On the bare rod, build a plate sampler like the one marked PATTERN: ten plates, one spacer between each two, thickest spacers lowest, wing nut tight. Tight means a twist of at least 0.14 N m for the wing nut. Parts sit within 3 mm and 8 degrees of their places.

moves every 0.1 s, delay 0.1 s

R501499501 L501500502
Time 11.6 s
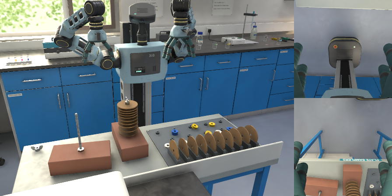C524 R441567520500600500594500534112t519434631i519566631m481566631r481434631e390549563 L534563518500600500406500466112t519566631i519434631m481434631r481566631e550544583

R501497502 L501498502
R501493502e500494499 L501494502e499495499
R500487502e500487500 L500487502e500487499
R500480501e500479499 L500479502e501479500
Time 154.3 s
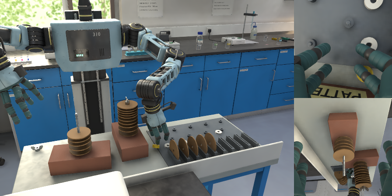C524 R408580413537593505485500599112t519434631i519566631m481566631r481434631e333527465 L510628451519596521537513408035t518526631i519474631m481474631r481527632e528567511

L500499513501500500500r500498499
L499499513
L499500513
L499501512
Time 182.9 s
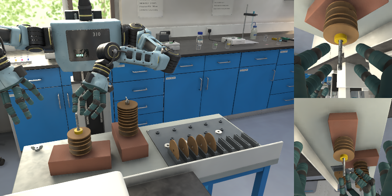C524 R407579413538593505485500599112t519434631i519566631m481566631r481434631e333527465 L451585428469579447586500449036t518526631i519474631m481474631r481526631e525563506

L573472515503479500500
L576479513504478499500
L578486513504478499500
L579492513503478499500
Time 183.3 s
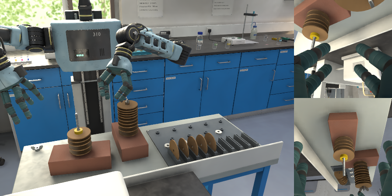C524 R407579413538593505485500599112t519434631i519566631m481566631r481434631e333527465 L476576433482580443596501471036t518526631i519474631m481474631r481526631e537558517

L579502513503478499500
L578511513503479499500
L577521513503481499500
L575527512502483499500
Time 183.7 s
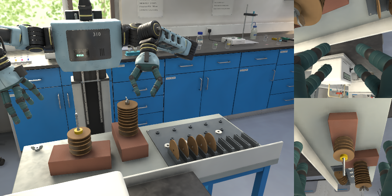C524 R407579413538593505485500599112t519434631i519566631m481566631r481434631e333527465 L500576437495582443600502493036t518526631i519474631m481474631r481526631e543557528

L573532512502484499500e513499537
L571535512502484499500
L569538512502485499500
L567540511502486500500
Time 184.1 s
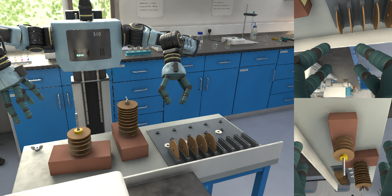C524 R408579413537593505485500599112t519434631i519566631m481566631r481434631e333527465 L526587441507584446599501514036t518526631i519474631m481474631r481526631e548557542

L562543509501488499500
L554545505501490499500
L537543499501493499500
L520537495
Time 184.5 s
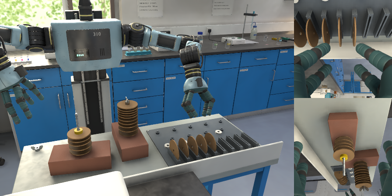C524 R408579413537593505485500599112t519434631i519566631m481566631r481434631e333527465 L549602445514585449596501528036t518526631i519474631m481474631r481526631e550559549

L507524495
hold
hold
hold
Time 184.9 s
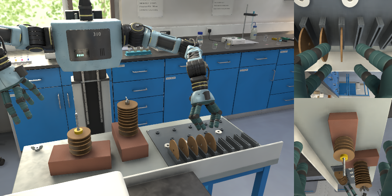C524 R408579413537593505485500599112t519434631i519566631m481566631r481434631e333527465 L554612443516585450595500531036t518526631i519474631m481474631r481526631e549562547

L499500500
L499500500
hold
hold
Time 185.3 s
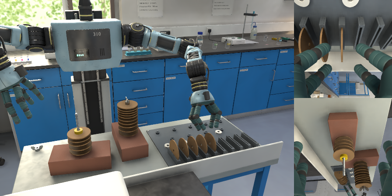C524 R408579413537593505485500599112t519434631i519566631m481566631r481434631e333527465 L554612443517585450595500531036t518526631i519474631m481474631r481526631e549562547

L498499501
hold
L498499500
hold
hold
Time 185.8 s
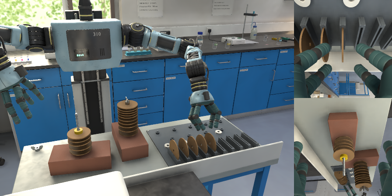C524 R408579413537593505485500599112t519434631i519566631m481566631r481434631e333527465 L554612443517585450595500531036t518526631i519474631m481474631r481526631e548562547

hold
L500500500t500495500i500505500m500505500r500495500
L500503499
L501506497t500495500i500505500m500505500r500495500
L501509496t500495500i500505500m500505500r500495500
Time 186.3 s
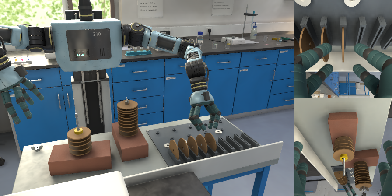C524 R408579413537593505485500599112t519434631i519566631m481566631r481434631e333527465 L554613442517585450595500531029t518522631i519477631m481477631r481523631e548562547

L502511495t500495500i500505500m500505500r500495500
L502513494t500495500i500505500m500505500r500495500
L502512494t500495500i500505500m500505500r500495500
L502510495t500495500i500505500m500505500r500495500
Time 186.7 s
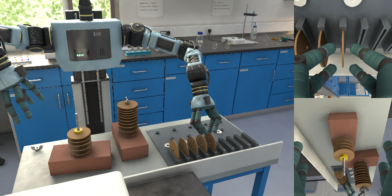C524 R408579413537593505485500599112t519434631i519566631m481566631r481434631e333527465 L555617440516585450595500531017t518516631i519483631m481483631r481517631e547564544

L501506497t500495500i500505500m500505500r500495500
L500504498t500495500i500505500m500505500r500495500
Lt500495500i500505500m500505500r500495500
Lt500495500i500505500m500505500r500495500
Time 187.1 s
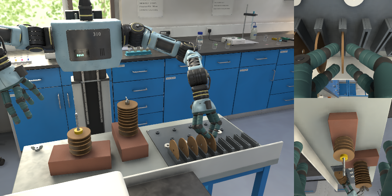C524 R408579413537593505485500599112t519434631i519566631m481566631r481434631e333527465 L555620439517585450595500531006t518511631i519488631m481488631r481512631e547565543

Lt500495500i500505500m500505500r500495500
Lt500499500i500501500m500502500r500495500
Lt500494497i500509496m500509496r500491496
Lt500488493i500518490m500517490r500483490
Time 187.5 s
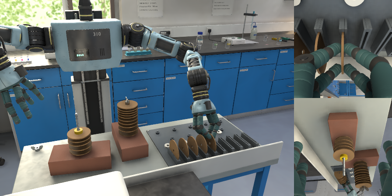C524 R408579413537593505485500599112t519434631i519566631m481566631r481434631e333527465 L555620439517585450595500531000t518507632i519491632m481491632r481507632e547565543

L500499501t500484491i500524486m500524486r500478486
L500496501
L499486501m500522487
L499473501
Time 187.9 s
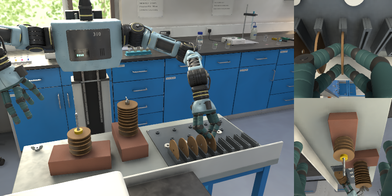C524 R408579413537593505485500599112t519434631i519566631m481566631r481434631e333527465 L555619438517585450595500531000t518506631i519492631m481493631r481506630e547565543

L496457500
L490444499498499501500
L473443497495497506500e503486498
L455448497492496511500e502489497
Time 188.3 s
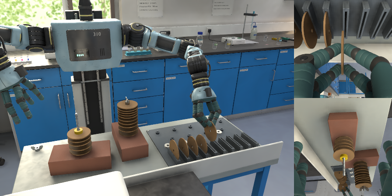C524 R408579413537593505485500599112t519434631i519566631m481566631r481434631e333527465 L552602438516584448594502533000t518506631i519492631m481493631r481506630e548561543

L441455496489494515500e501493498
L435460496488493517500
L432464496487493519500
L431465496486493520500
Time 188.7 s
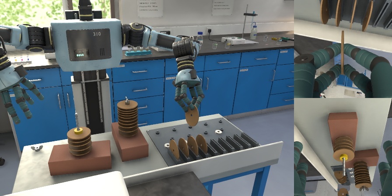C524 R408579413537593505485500599112t519434631i519566631m481566631r481434631e333527465 L530587436506578438589524538000t518506630i519492631m481493631r481506630e548559542

L430467496485493521500
L429468497484492522500
L429471497483492523500
L428473496482491524500
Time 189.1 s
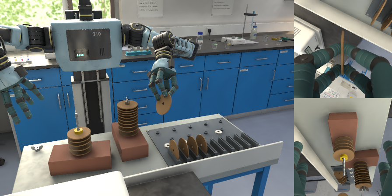C524 R408579413537593505485500599112t519434631i519566631m481566631r481434631e333527465 L509577433496567426578549540000t518506630i519492631m481493631r481506630e547561539

L429479496481491525500
L431484496481491526500
L433490497481491526500e472537476
L434495497481490526500e463543476
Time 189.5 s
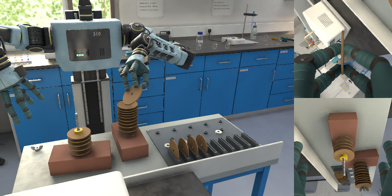C524 R407579413537593505485500599112t519434631i519566631m481566631r481434631e333527465 L481569430488543410551580532000t518506630i519492631m481493631r481506630e539572529

L435501497480490526500e454550479
L436507497480490526500e444555485
L437514498480490526500e436556493
L438519498481490524500e432551500
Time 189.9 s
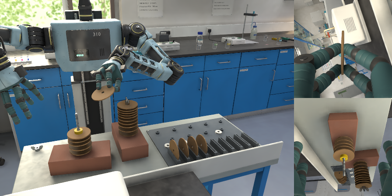C524 R407579413537593505485500599112t519434631i519566631m481566631r481434631e333527465 L459570428491517402520597515000t518506630i519492631m481493631r481506630e521590523

L445527498484492519500e438541506
L454534498489495513500e450529509
L471535498494497507500e469518510
L485531500497499503500e485510509
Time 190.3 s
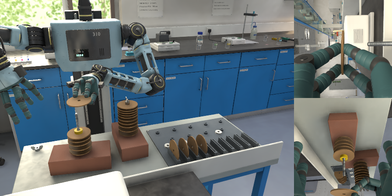C524 R407579413537593505485500599112t519434631i519566631m481566631r481434631e333527465 L442580426497501400500600501000t518506630i519492631m481493631r481506630e503602525

L496521501
hold
L501503501
hold
